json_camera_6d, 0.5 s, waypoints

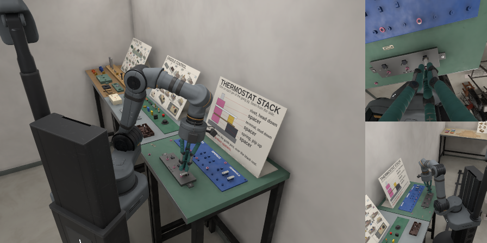R 6 182 1045, -19 91 38, 84 35 -42, 9. Base. Camera 713, -1 -88 -48
{"arm": {"position": [0.006, 0.182, 1.045], "rotation": [0.509, -0.238, 0.827, 0.841, 0.345, -0.417], "gripper": 0.009}, "base": [0.000, 0.000, 0.000]}

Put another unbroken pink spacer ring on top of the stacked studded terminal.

{"arm": {"position": [-0.001, 0.191, 1.042], "rotation": [0.505, -0.220, 0.835, 0.839, 0.353, -0.415], "gripper": 0.000}, "base": [0.000, 0.000, 0.000]}
